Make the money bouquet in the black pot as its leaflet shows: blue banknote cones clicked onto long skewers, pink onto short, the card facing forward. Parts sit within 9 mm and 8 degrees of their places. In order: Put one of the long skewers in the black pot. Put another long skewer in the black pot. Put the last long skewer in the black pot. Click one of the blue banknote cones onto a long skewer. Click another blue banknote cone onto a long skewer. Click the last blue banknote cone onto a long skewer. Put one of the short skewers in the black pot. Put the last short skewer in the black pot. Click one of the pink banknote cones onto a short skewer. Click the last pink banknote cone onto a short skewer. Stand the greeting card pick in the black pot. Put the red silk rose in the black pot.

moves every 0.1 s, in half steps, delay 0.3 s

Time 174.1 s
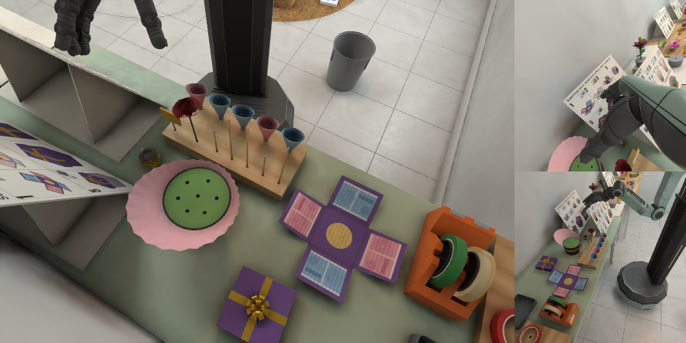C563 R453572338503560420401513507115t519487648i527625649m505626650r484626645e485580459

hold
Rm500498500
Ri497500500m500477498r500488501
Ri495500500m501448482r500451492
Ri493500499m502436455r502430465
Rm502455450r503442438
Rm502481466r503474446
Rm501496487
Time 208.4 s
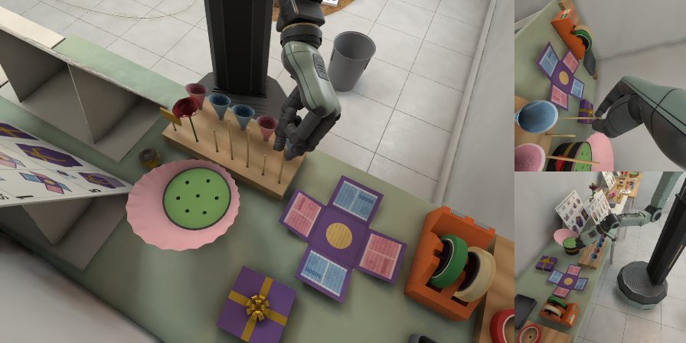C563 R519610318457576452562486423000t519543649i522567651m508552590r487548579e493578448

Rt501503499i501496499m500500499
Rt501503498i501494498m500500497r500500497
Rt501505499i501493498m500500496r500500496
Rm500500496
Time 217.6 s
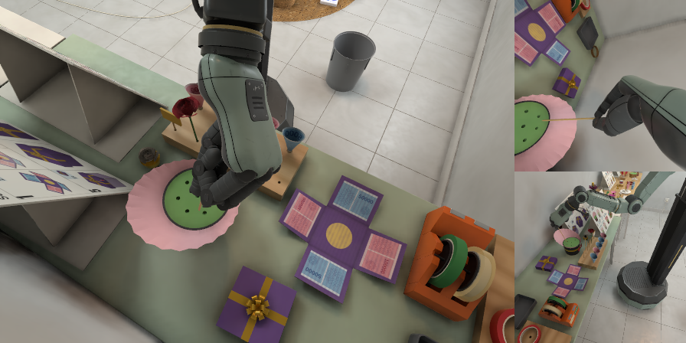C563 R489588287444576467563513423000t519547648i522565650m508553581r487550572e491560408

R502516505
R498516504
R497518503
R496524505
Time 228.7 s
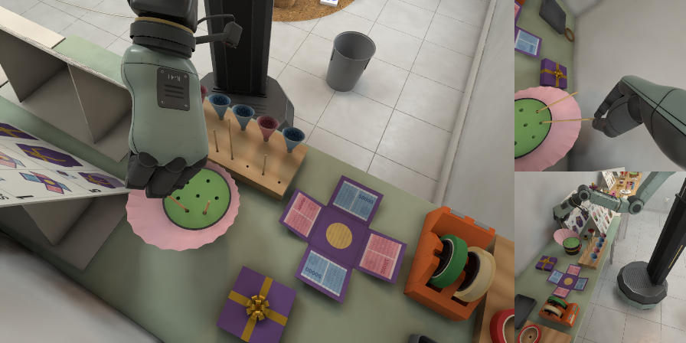C563 R472591290455585473539492408000t519545648i522564650m508553580r487550571e484564415

R502532505t502505499
R502534505
R502532505
R501518503
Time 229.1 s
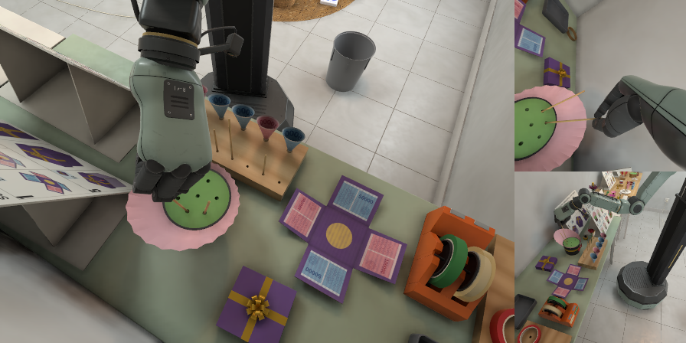C563 R472595291455585473539492408000t519545648i522564650m508553580r487550571e484565416

hold
hold
Rt501504499i500496499
Rt500501500i500499500
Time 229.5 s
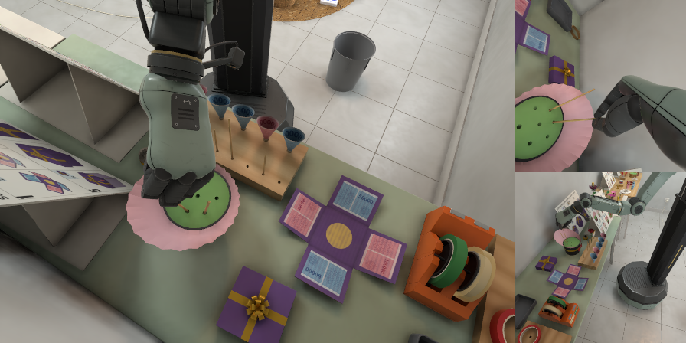C563 R472601292455585473539492408000t520545648i522564650m508553580r487550571e484567418

Rt500499500i500500499
Ri500501500
Rt500499500
Ri500501500
Rt501497500i500503500
Rt500495500i499507500m500500503r500499502
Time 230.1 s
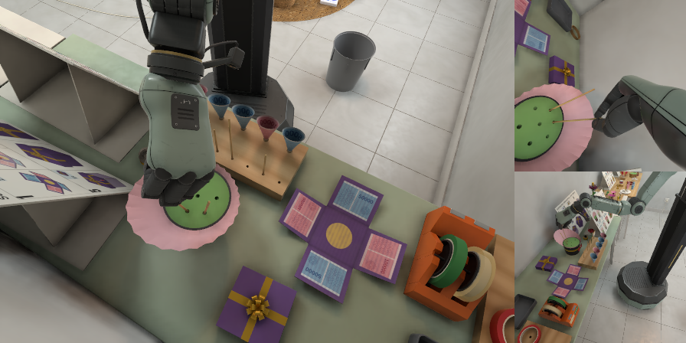C563 R472601292455585473539492408000t520543649i522565651m508553580r487550571e484567418

Ri499507500m500499506r500499505
Rm500500503r500499506
Rt500501500m500500503r500500505
Rt500501500m500500503r500500503
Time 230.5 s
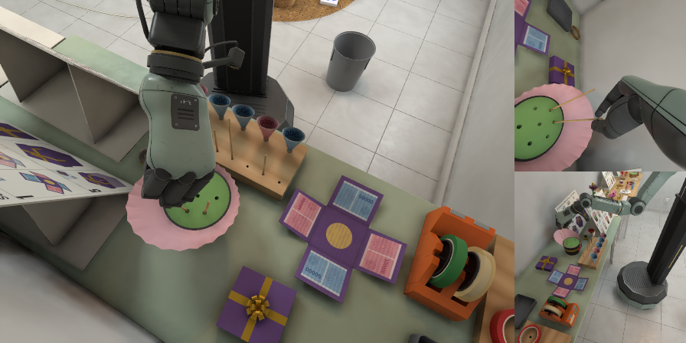C563 R472601292455585473539492408002t520540649i522570651m508553582r487549573e484567418

Rm500499504r500500502
Rm500500503
hold
hold
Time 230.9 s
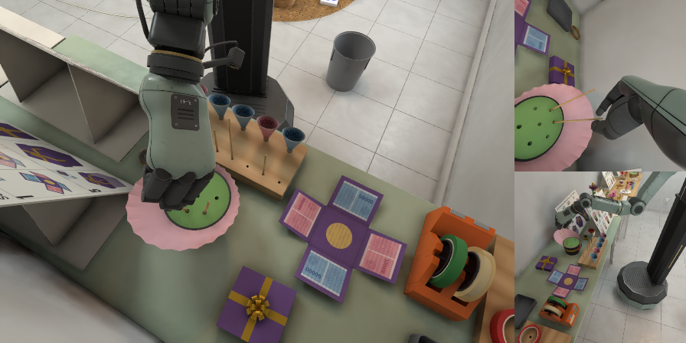C563 R472601292455585473539492408004t520540649i521573650m508552587r487549579e484567418

R502496501
R511482505
R521468511
R532464522497498501500
R536468532497496501500
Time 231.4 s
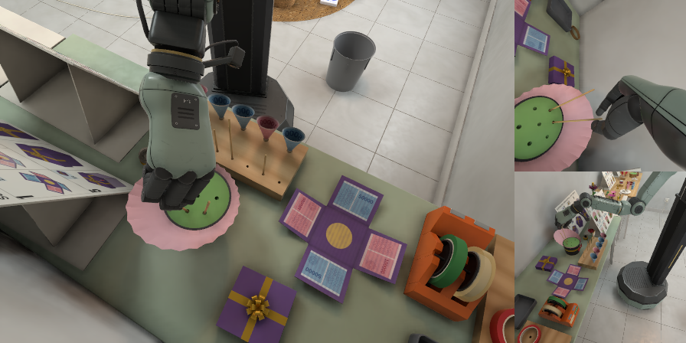C563 R473600292455585473539492408004t520539649i521573650m508553589r487548579e484567418

R541480552497494503500
R545492568496492505500
R548510583496492505500
R547522591493490506500
